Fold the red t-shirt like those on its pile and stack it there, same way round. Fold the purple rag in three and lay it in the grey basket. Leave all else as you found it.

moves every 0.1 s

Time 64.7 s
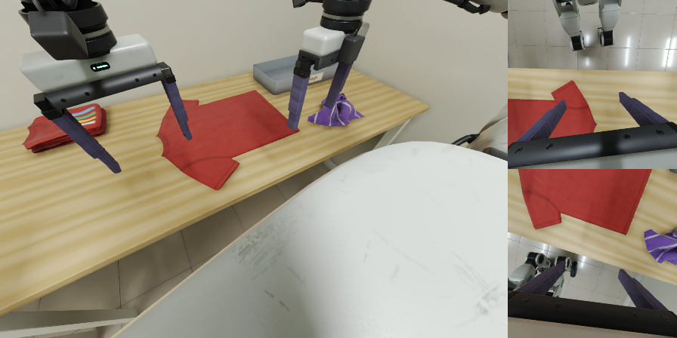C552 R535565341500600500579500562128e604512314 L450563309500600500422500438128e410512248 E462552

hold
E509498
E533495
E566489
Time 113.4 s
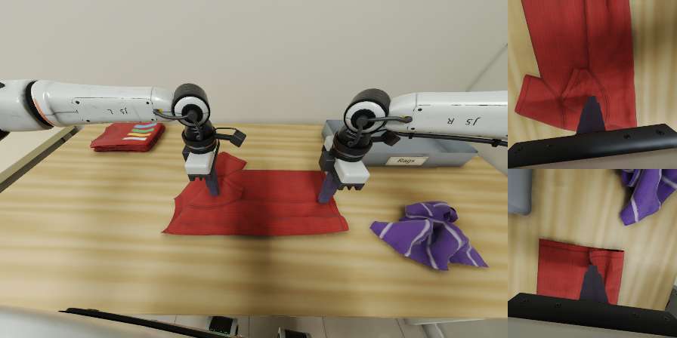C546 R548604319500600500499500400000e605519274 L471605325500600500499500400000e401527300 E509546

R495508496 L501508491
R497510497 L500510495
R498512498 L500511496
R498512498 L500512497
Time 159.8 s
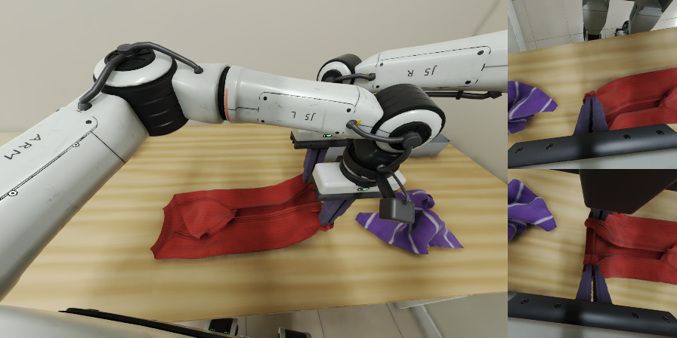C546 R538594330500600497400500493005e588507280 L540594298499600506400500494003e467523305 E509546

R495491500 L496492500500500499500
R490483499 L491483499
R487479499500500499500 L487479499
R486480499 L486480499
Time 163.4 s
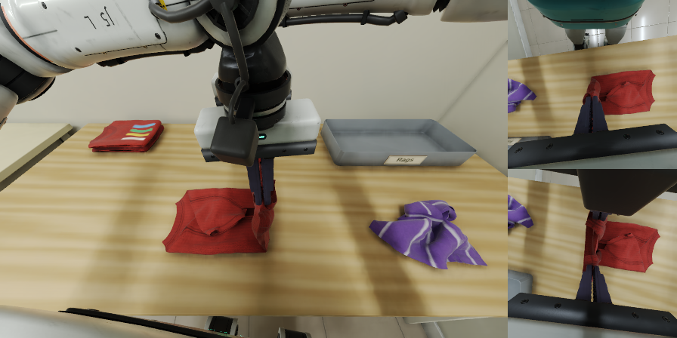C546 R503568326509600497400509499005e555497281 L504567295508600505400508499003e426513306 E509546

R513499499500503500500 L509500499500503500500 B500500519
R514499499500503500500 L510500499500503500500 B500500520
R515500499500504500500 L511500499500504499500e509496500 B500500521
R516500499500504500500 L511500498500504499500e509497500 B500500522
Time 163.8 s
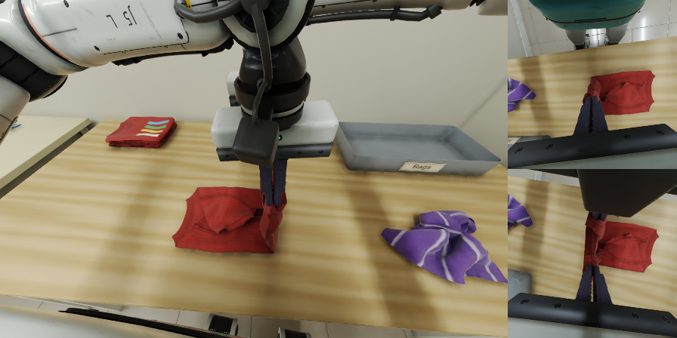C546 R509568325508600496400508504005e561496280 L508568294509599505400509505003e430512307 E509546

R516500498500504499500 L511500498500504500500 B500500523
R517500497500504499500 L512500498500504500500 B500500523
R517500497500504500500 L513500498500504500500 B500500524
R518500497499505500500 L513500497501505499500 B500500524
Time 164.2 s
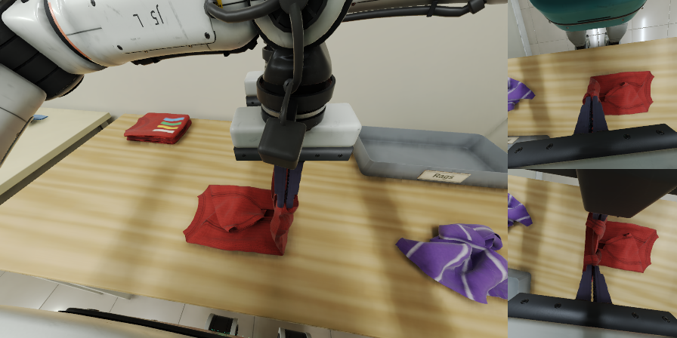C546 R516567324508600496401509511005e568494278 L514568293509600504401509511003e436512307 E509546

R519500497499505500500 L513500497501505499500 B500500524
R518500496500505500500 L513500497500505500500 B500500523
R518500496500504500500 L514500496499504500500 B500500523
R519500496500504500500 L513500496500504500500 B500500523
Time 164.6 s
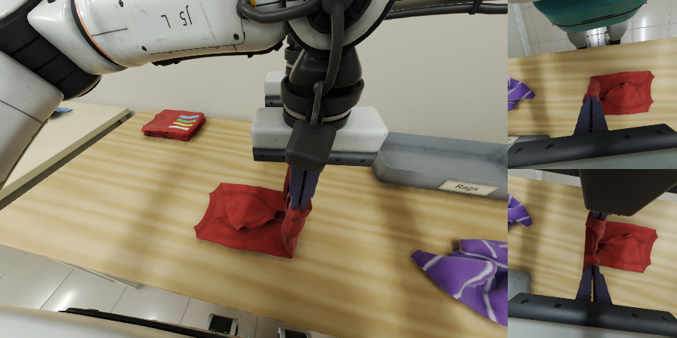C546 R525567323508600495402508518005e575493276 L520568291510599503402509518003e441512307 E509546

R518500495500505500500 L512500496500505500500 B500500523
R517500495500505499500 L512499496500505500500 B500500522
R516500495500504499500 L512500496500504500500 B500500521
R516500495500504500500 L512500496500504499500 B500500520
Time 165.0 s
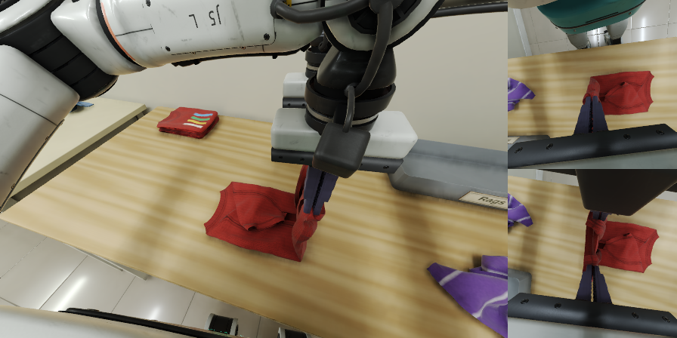C546 R532568320508600495404509525005e581492273 L525568290509600503404508525003e447512307 E509546

R516500495500504500500 L512500496500504499500 B500500518
R515500494499504500500e511496492 L511500496500504500500 B500500517
R514499494499504500500 L510500496500504500500 B500500516
R513499495500503500500 L509500496500503500500 B500500515
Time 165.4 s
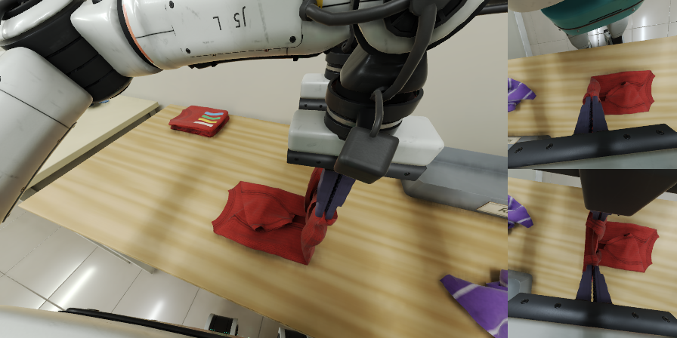C546 R539567318507600494405509531005e587491270 L530568288510599502405509531003e451512306 E509546

R512500495500503500500 L508500496500503500500 B500500513
R511500496500503500500 L508500496500503500500 B500500512
R509500496500502500500 L507500497500503500500 B500500510
R508500497500502499500 L506500497 B500500508
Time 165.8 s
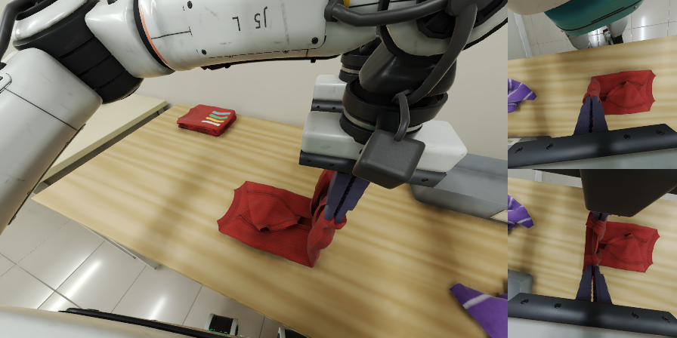C546 R543568316507600494406508534005e591491267 L533568286510600502407508535003e455512305 E509546

R507500497500502499500 L505500497500502499500 B500500506
R506500497500502500500 L504500498500502499500 B500500504
R505500497 L503500499
R504500498500501500500 L503500499500501500500
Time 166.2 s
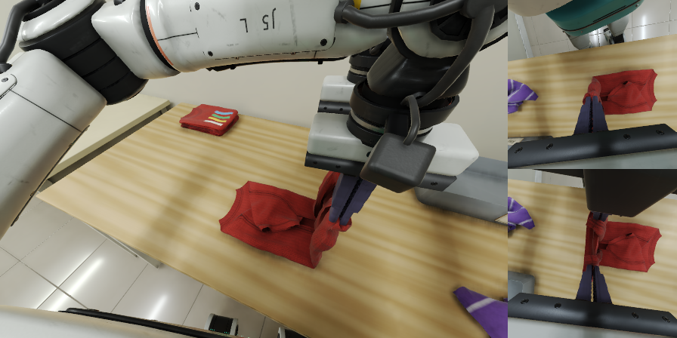C546 R546568315507600494407509537005e593491266 L535568286511599502407509537003e456513305 E509546

R503500499 L502500499
L501500499
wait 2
R500500500
hold
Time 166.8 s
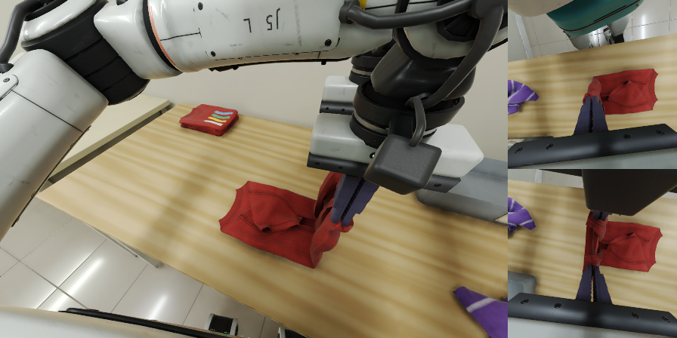C546 R546568315507600494408509537005e593491266 L535568285510599502408509537003e457512305 E509546

Re504506503
Re508514506
Re510518508
Re509519509
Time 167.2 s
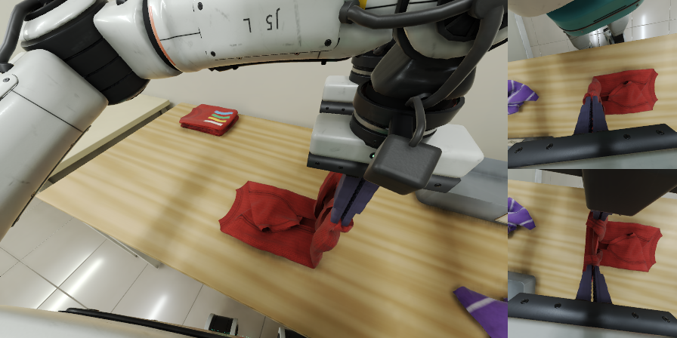C546 R546568315507600494408509537005e596496268 L535568285510599502408509537003e457513305 E509546

R497500501e505517509 L497500501
R488501505500500499500e492509512 L488501505500500499500
R479502508499500498500 L480502508499500499500
R476503509 L476503509499500498500
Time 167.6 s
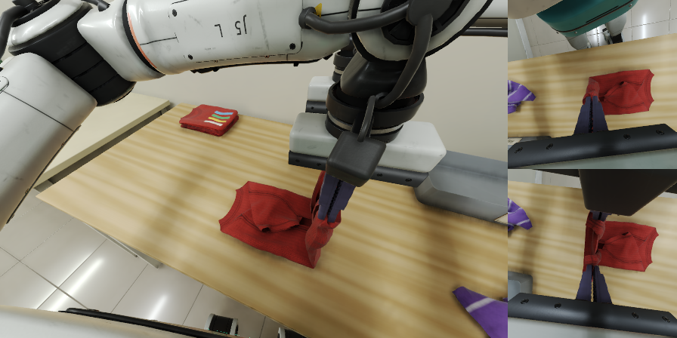C546 R540568317509599492408511537005e593500273 L529569288512599501408511537003e451514306 E509546

R477504509500500499500 L477504509
R478505509500500499500 L478505508499500499500
R479506508500500498500 L479506508
R479507508 L479506508499500499500
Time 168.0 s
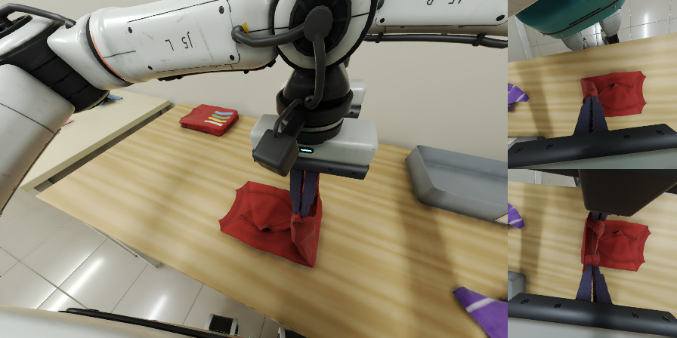C546 R531571321511599492408513537005e583501279 L520571291514599500408513537003e439517308 E509546

R480508508500500499500 L480507508499500499500
R481509508499500498500 L481508508499500498500
R481510507499500498500 L481511507
R480512507500500498500 L480513507500500498500
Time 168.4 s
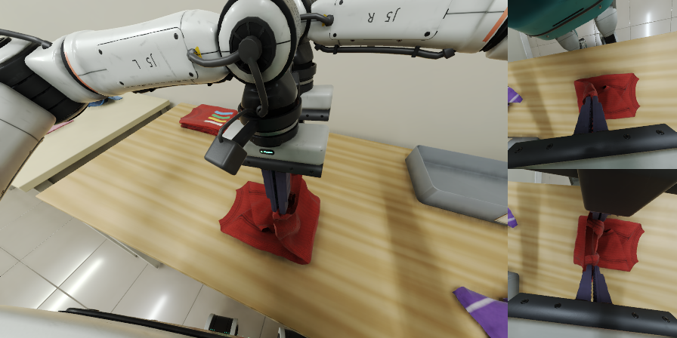C546 R522575324514599491409516537005e573504283 L511575295517599499408516537003e428522309 E509546

R481515507500500498500 L481514507499500498500
R482516507499500498500 L482516507499500498500
R483517506499500498500 L484517506499500498500
R485517506500500498500 L485516506499500498500
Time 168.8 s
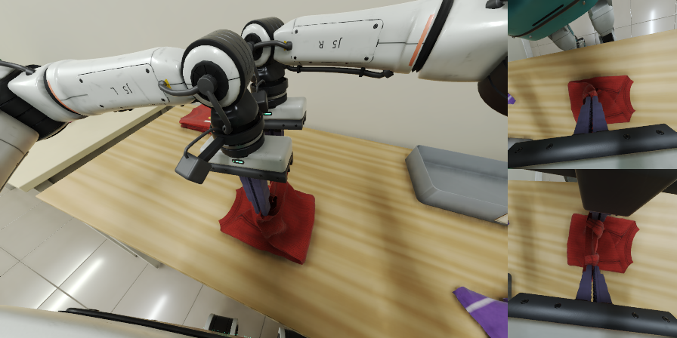C546 R514582327517598489409520537005e562508287 L503582298520598498409520537003e417528308 E509546

R487516505500500498500 L486516505499500498500
R489515505 L488516504
R489516504500499499500 L489516504500500499500
R490516504500499499500 L490515504500500499500
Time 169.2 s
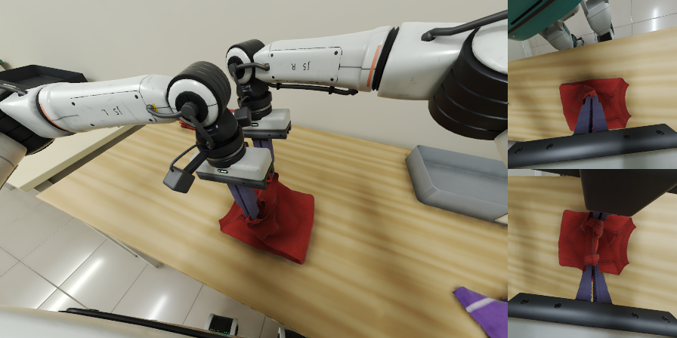C546 R509589329519598489409522536005e554513289 L498589299522597497410522537003e409534305 E509546

R490516503499500499500 L491515504499500498500
R491515504 L491516504
R492516503500500498500 L492516503500500499500
R493516503 L493516502500500499500e489505495
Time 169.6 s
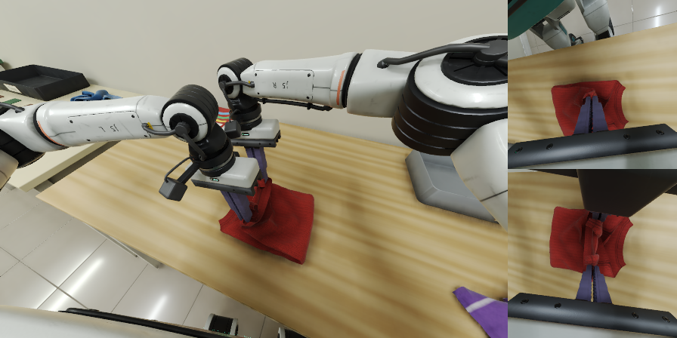C546 R505596330521597488410524536005e548519290 L494596301524597496410524537003e404538303 E509546

R494516502500500499500 L493516503
R495516502500500499500 L495516503499500498500
R496514502500500499500 L497514501
R498508501 L498508500
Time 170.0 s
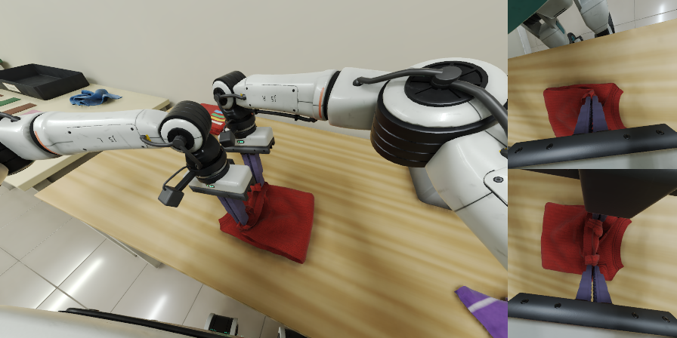C546 R503601331522597487410525536005e543523290 L492601302526596495411526536003e400540301 E509546

hold
L500500500
hold
hold
R500500500499500499500
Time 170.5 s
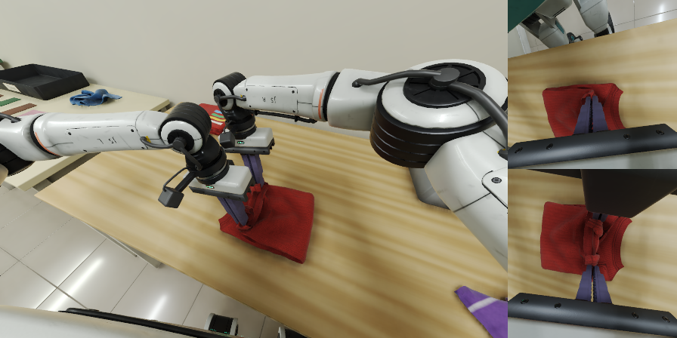C546 R503602331522597488410525536005e543524290 L492602302526596495410526536003e400541301 E509546

hold
hold
hold
R500500500501500502510 L500500500501500501510
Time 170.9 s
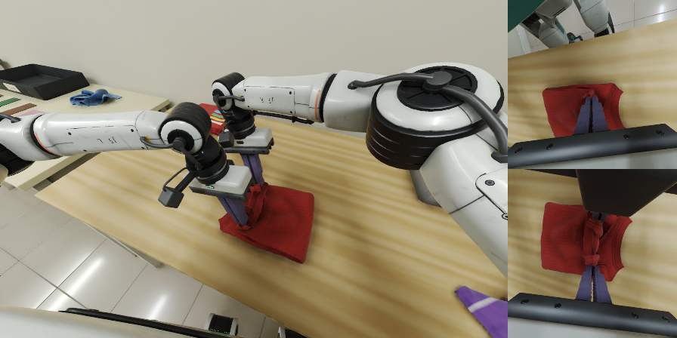C546 R503602331523596487411526536005e542524290 L492602302526596495410526536003e400541301 E509546

R500500500501500503515 L500500500501500502517
R500500500501500503500 L501501500501500503500
R499501500501500504518 L500501500501500504519
R499501500502500504500 L499501501502500504500
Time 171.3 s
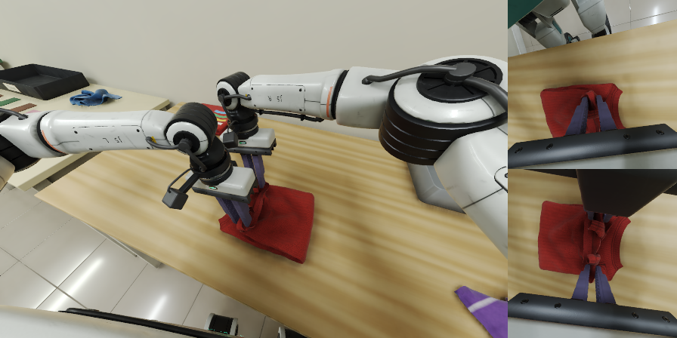C546 R503602331518598489409521537023e547523290 L492602302521598497409521537022e403540302 E509546

R499501500502500505500 L499501501502500505503
R499502501502500505500 L498502500502500505500
R499502501502500505500 L498502501502500505500
R497502501501500504500 L498502501502500504500
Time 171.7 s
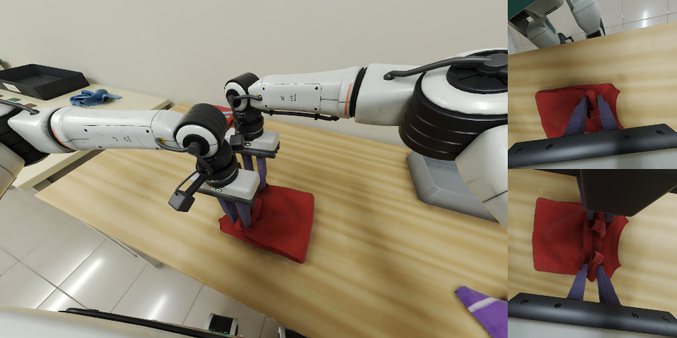C546 R502603332511599492408513537023e553521291 L491603302514599500408513537025e407538304 E509546

R497501501501500503503 L498502501501500503500
R496502501501500503500 L495502501501500503500
R494502502501500503500 L494502502501500503500
R493502503501500503500 L493502503501500503500
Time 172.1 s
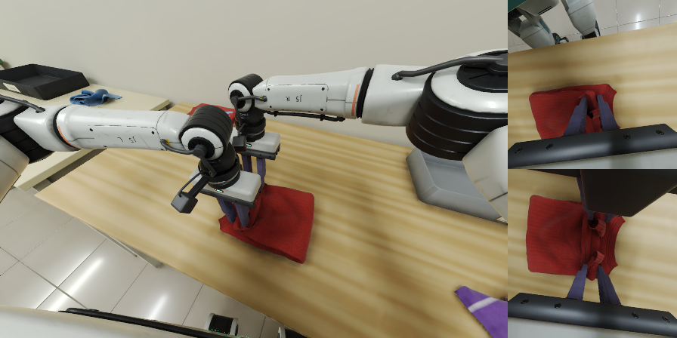C546 R501603332506600494408508537026e554522291 L490603303510600502408508537025e408538305 E509546

R492502503501500503500 L493502503501500503500
R493503503501500503500 L493502503501500502500
R493503503501500502500 L493502503501500502500
R493502503501500502500 L492502503501500503500
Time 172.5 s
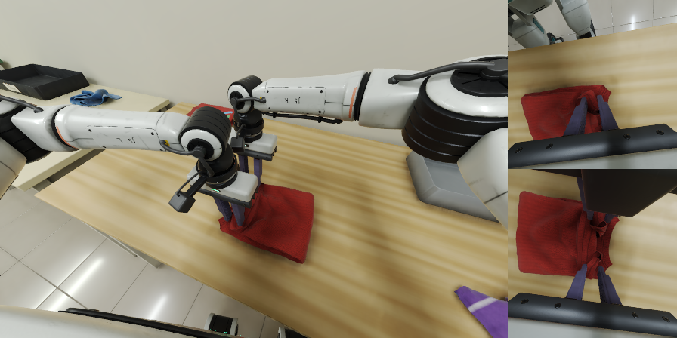C546 R497604334502600495407504537026e554523291 L486604304506600503407504537025e407537305 E509546

R493502502501500502500 L493502503
R493502503501500502500 L493503503501500502500
R492502503501500502500 L492503502501500502500
R493502503501500503500 L493502502501500502500
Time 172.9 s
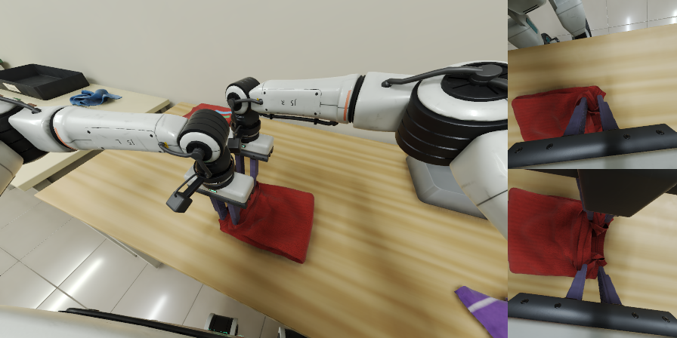C546 R495605335500600496407501537026e553524291 L484605305503600505407501538025e406537304 E509546

R494502502 L494502503501500502500
R495502502501500502500 L495502503501500503500
R495501502501500502500 L496500502
R498498501 L498497500500500501500
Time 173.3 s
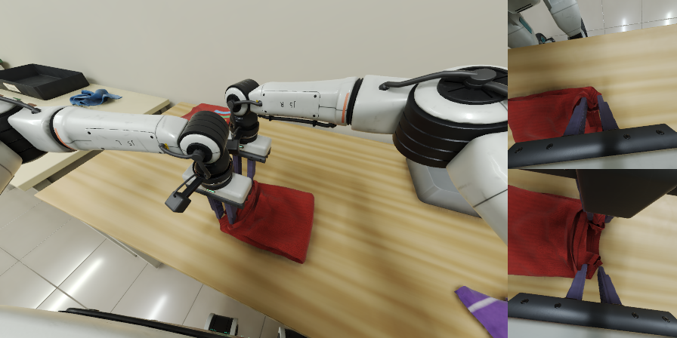C546 R492606336496600498407497537026e552525291 L481606307499600506407497538025e406537304 E509546

R499494500 L499494500
R500489500 L500490500
R500486500 L500486500
R500484500 L500484500
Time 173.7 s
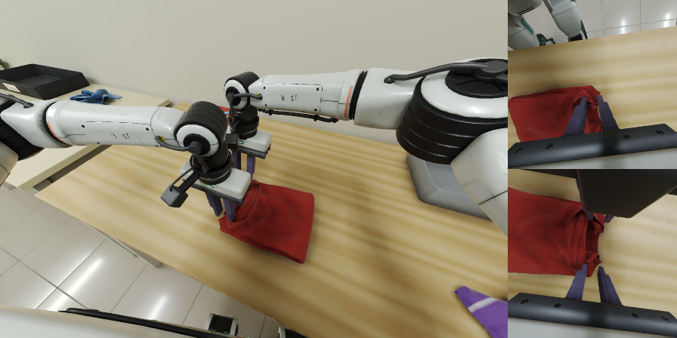C546 R492602336496600498407497537026e553523291 L481602306499600506407497537025e406535304 E509546

R500484500 L500484500
R500485500 L500484500
R500485500 L500485500
R501485500 L501485500
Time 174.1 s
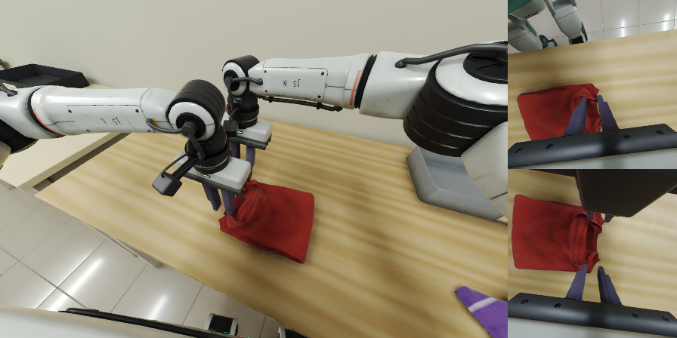C546 R492595336496600498407497538026e553520290 L481595306499600506407497537025e406532304 E509546

R502485500 L501485500
R502484500 L502484499
R502484499 L502485499
R501490499 L501490499
